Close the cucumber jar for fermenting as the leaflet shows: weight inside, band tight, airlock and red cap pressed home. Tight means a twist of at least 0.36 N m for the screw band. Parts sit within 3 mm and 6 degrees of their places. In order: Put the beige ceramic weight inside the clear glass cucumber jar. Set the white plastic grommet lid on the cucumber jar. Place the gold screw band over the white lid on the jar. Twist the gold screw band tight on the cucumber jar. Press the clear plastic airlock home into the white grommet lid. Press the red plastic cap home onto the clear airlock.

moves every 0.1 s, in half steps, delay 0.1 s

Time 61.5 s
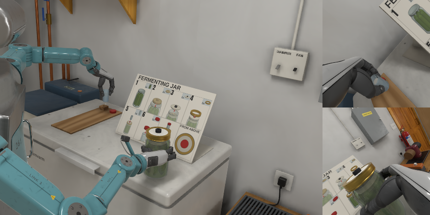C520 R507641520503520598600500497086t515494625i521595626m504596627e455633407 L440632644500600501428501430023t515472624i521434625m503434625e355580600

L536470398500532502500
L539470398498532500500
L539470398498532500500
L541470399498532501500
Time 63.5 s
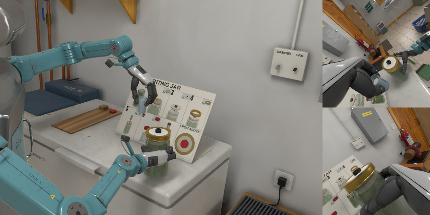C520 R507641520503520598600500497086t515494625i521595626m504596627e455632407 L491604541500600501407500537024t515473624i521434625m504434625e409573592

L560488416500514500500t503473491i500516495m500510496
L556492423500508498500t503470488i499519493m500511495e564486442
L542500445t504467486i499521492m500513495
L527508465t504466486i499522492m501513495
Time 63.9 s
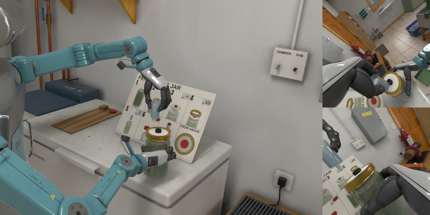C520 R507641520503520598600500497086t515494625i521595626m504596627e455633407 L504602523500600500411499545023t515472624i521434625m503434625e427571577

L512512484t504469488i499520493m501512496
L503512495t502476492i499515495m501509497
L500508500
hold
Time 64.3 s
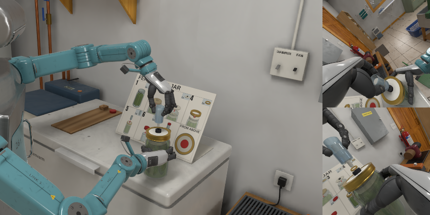C520 R507641520503520598600500497086t515494625i521595626m504596627e455633407 L506604521500600500411500545023t515472624i522434625m503434625e429572576

L500500500500502500500m501510496
hold
hold
L500504502
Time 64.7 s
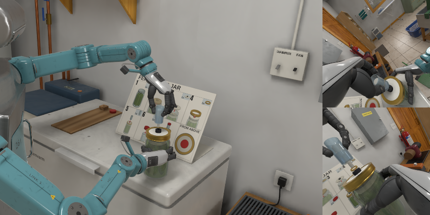C520 R507641520503520598600500497086t515494625i521595626m504596627e455633407 L506604521500600500411500545024t515472624i522434625m504434625e429572576

L501510502
L501516502
L500520500
hold
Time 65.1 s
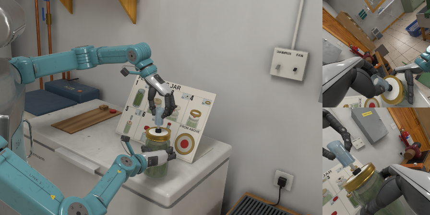C520 R507641520503520598600500497086t515494625i521595626m504596627e455633407 L506606522500600500411500546024t515472624i522434625m504434625e429573576

L500506500
hold
hold
hold
L500514500
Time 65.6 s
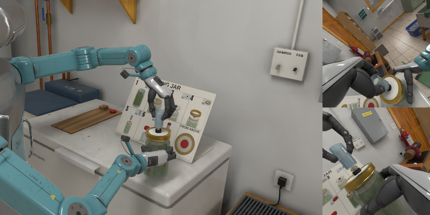C520 R507641520503520598600500497086t515494625i521595626m504596627e455633407 L506608522500600500411500546024t515472624i522434625m504434625e429574576

L500528500
L500534500
L500530500
L500530500t503472489i498517494m501510496
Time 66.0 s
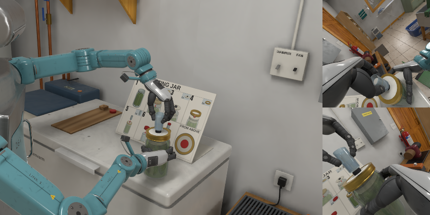C520 R507641520503520598600500497086t515494625i521595626m504596627e455633407 L506611522501600500411501546023t515473624i522434625m504434625e428576577

L500528502t503468487i498519493
Lt504464485i498521492m501511496
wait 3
L500518502
L500510502
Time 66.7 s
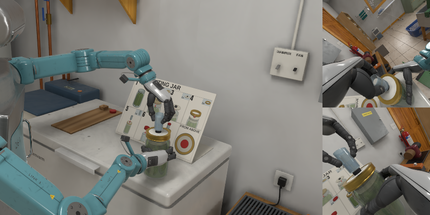C520 R507641520503520598600500497086t515494625i521595626m504596627e455633407 L506611521502600500411501546023t515473624i520435624m504434624e428576577

L501500502
L500494502
L500492502
hold
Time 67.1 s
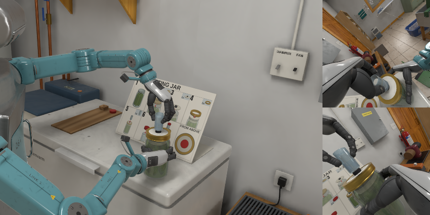C520 R507641520503520598600500497086t515494625i521595626m504596627e455633407 L506611521500600500411500546023t515473624i520434625m504434625e429576576

hold
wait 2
L500496500500498500500t502481495i500511497m500506498
L500498500t500500499i500501500m500501500
L500498500500498500500t500501500i500499500m500499500
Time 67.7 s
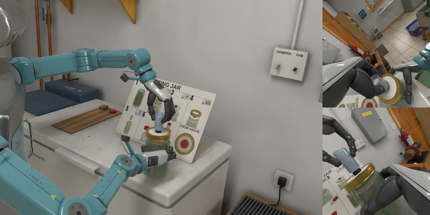C520 R507641520503520598600500497086t515494625i521595626m504596627e455633407 L506611521500600500411500545024t515473624i521434625m504434625e428576576

L500494502t500501500i499499500m500498500
L500478502t500501500i499498500m500498500e500482498
L500462502t500502500i500498500m500497500
L497456503t500509500i500491500m500492500
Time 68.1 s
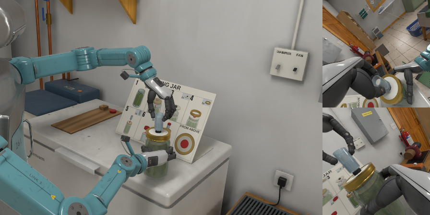C520 R507641520503520598600500497086t515494625i521595626m504596627e455633407 L506606522500600500410500545031t515476624i520431625m504431625e428573576

L491462510i501490500m500492500
L475472533500496500500t500506500i501493500
L459480556500494500500t500502500i501499500
L444488577500488500500
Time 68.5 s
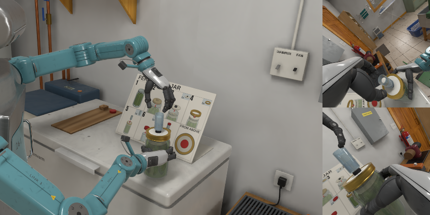C520 R507641520503520598600500497086t515494625i521595626m504596627e455633407 L503600526501600500410500543047t515484624i521421625m504423625e426571578

L437498589500484502500e423502561
L434506593500476502500e415504559
L434512593500470500500e413508553
L436518593500464502500e410510546
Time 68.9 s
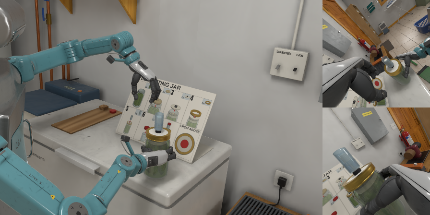C520 R507641520503520598600500497086t515494625i521595626m504596627e455633407 L489600544501600500405501530047t515484624i521423625m504423625e411571590

L435520595500462502500e408512539
L436524593501462502500
L438528594501462502500
L442530595500462500500
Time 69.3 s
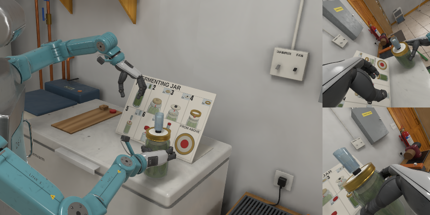C520 R507641520503520598600500497086t515494625i521595626m504596627e455632407 L474605567500600500400500500047t515484624i521423625m504423625e387575600

L442532595500462500500
L444534593500464500500
L448536594502464500500
L450538595501464502500
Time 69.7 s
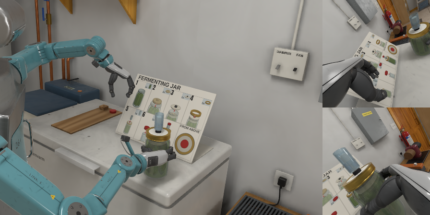C520 R507641520503520598600500497086t515494625i521595626m504596627e455632407 L464612584501600500403501476047t515484624i521423625m504423625e374578601

L449540597500464502500
L453542598500464500500
L455544598500464500500
L460544597502466500500
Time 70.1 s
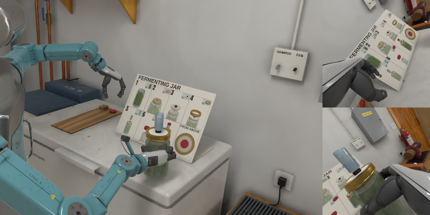C520 R507641520503520598600500497086t515494625i521595626m504596627e455632407 L453620604500600500412500452047t515484624i521423625m504423625e361580601

L462544598502466500500
L467546601502466500500
L471548602500466500500
L477548601500466500500
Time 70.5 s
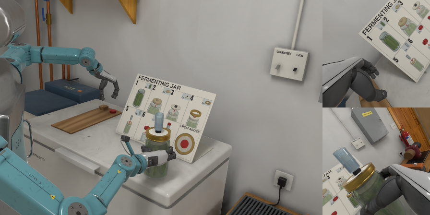C520 R507641520503520598600500497086t515494625i521595626m504596627e455632407 L445631628500600500429500429047t515484624i521423625m504423625e355580599

L481548602502468500500
L487548604502474500500
L494548601502478499500
L501548597500484498500
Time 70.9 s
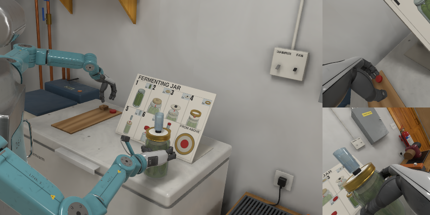C520 R507641520503520598600500497086t515494625i521595626m504596627e455632407 L442640647500600500443499418047t515484624i521423625m504423625e359581600

L508546586500490500500
L510538560502496500500
L508532533e536506503
L505522514
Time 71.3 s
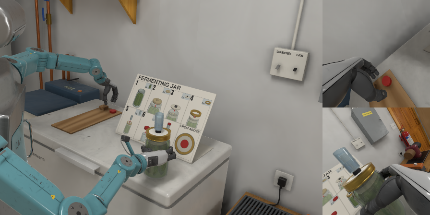C520 R507641520503520598600500497086t515494625i521595626m504596627e455632407 L442649662499600499449499414047t515484624i521423625m504423625e370584601

L503514505
hold
hold
hold
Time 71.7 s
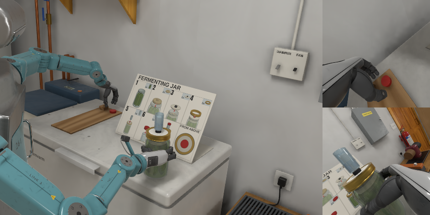C520 R507641520503520598600500497086t515494625i521595626m504596627e455633407 L443651663500600500448500414047t515484624i521423625m504423625e373585601

hold
hold
Rt499532503m501489500 L509512504
L517524508
L518534509
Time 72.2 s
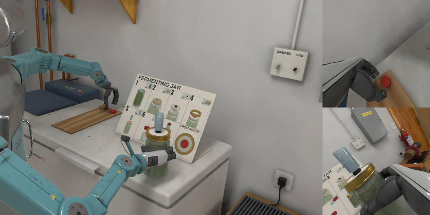C520 R507641520503520598600500497087t515493625i521595626m505596627e455633407 L444654664500600500448500414047t515484624i521423625m504423625e376586601

L515536508
L509534506
L503526503t500496500i500503500m500503500
L502516500t500494500i500505500m500505500
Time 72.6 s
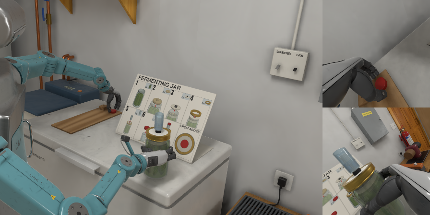C520 R507641520503520598600500497087t515493625i522595626m505596627e455633407 L447660665500600500448500414045t515483624i521423626m504423625e381589601

Rt500532503 L500508500i500505500m500505500
Lt500495500i500505500m500505500
Lt500496500i500505500m500505500
Lt500496500i500506500m500505500
